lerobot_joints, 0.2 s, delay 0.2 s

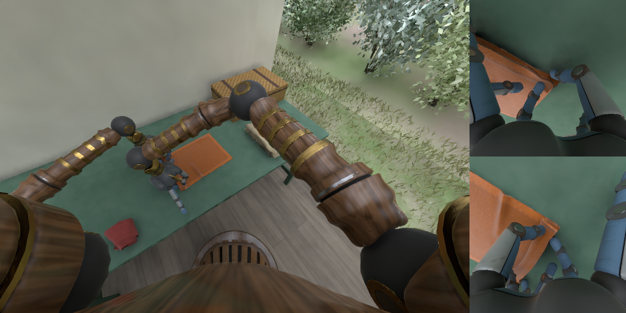R joints -22 89 -115 86 89 -77 -4, 424 283 821, 8 -18 -98, -38 90 -20, 20, tips 0 -20 179, 145 0 159, 0 20 179, -145 0 159. L joints 82 66 -99 112 70 -82 -35, 572 402 821, 7 -17 -98, -38 90 -19, 24, tips 0 21 178, 146 0 157, 0 -22 178, -145 0 158. Torso joints 322. Base. Head 0 56. Camera 106 5 1554, 56 0 -83, 1 -100 0
{"right_j1.pos": -22.3, "right_j2.pos": 88.9, "right_j3.pos": -114.8, "right_j4.pos": 86.3, "right_j5.pos": 89.3, "right_j6.pos": -76.6, "right_j7.pos": -3.6, "right_grip.pos": 10, "right_thumb_x.pos": 0.0, "right_thumb_y.pos": -20.0, "right_thumb_z.pos": 179.3, "right_index_x.pos": 144.9, "right_index_y.pos": 0.0, "right_index_z.pos": 158.7, "right_middle_x.pos": 0.1, "right_middle_y.pos": 19.8, "right_middle_z.pos": 178.9, "right_ring_x.pos": -145.0, "right_ring_y.pos": 0.1, "right_ring_z.pos": 158.5, "left_j1.pos": 81.7, "left_j2.pos": 65.9, "left_j3.pos": -99.1, "left_j4.pos": 112.4, "left_j5.pos": 70.3, "left_j6.pos": -82.5, "left_j7.pos": -35.0, "left_grip.pos": 12, "left_thumb_x.pos": 0.0, "left_thumb_y.pos": 20.8, "left_thumb_z.pos": 178.0, "left_index_x.pos": 146.0, "left_index_y.pos": -0.1, "left_index_z.pos": 157.4, "left_middle_x.pos": -0.1, "left_middle_y.pos": -22.5, "left_middle_z.pos": 178.1, "left_ring_x.pos": -145.2, "left_ring_y.pos": 0.0, "left_ring_z.pos": 158.4, "t1.pos": 321.8, "forward.pos": 0.0, "left.pos": 0.0, "turn_left.pos": 0.0, "pan.pos": 0.3, "tilt.pos": 56.1}

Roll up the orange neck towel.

{"right_j1.pos": -25.1, "right_j2.pos": 88.8, "right_j3.pos": -115.8, "right_j4.pos": 83.1, "right_j5.pos": 90.5, "right_j6.pos": -80.7, "right_j7.pos": -4.0, "right_grip.pos": 2, "right_thumb_x.pos": 0.0, "right_thumb_y.pos": -9.7, "right_thumb_z.pos": 178.7, "right_index_x.pos": 145.8, "right_index_y.pos": 0.0, "right_index_z.pos": 157.6, "right_middle_x.pos": 0.2, "right_middle_y.pos": 11.4, "right_middle_z.pos": 179.2, "right_ring_x.pos": -146.5, "right_ring_y.pos": 0.1, "right_ring_z.pos": 157.7, "left_j1.pos": 83.7, "left_j2.pos": 64.1, "left_j3.pos": -98.6, "left_j4.pos": 112.1, "left_j5.pos": 71.8, "left_j6.pos": -80.1, "left_j7.pos": -37.9, "left_grip.pos": 6, "left_thumb_x.pos": 0.0, "left_thumb_y.pos": 14.4, "left_thumb_z.pos": 178.4, "left_index_x.pos": 146.1, "left_index_y.pos": -0.1, "left_index_z.pos": 157.3, "left_middle_x.pos": 0.0, "left_middle_y.pos": -15.4, "left_middle_z.pos": 178.5, "left_ring_x.pos": -146.6, "left_ring_y.pos": 0.0, "left_ring_z.pos": 157.7, "t1.pos": 321.5, "forward.pos": 0.0, "left.pos": 0.2, "turn_left.pos": 0.0, "pan.pos": 0.3, "tilt.pos": 56.1}
